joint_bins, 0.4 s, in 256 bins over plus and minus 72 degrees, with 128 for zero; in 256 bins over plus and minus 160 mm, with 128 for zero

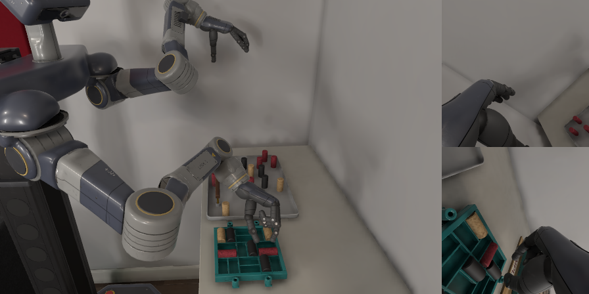R joints 30 78 -96 94 28 -97 51, 548 -205 938, 0 -61 -79, 100 1 0, 12, tips 15 27 125, 15 67 125, 6 43 73, -10 40 66, -21 39 60. L joints -27 109 47 98 -60 -110 -67, 490 303 1288, 31 8 -95, -95 12 -30, 96, tips 15 12 123, 21 -106 124, 4 -106 125, -13 -107 122, -28 -104 102. Torso joints 578. Base. Camera 441 -769 1471, 1 89 -45, 100 -2 -2

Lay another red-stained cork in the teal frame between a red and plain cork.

124 119 149 129 139 141 140 41 128 128 128 128 128 128 128 128 128 128 128 128 128 128 128 128 128 128 128 128 128 128 255 128 128 128 128 128 128 128 128 128 128 128 128 128 128 128 129 128 128 128
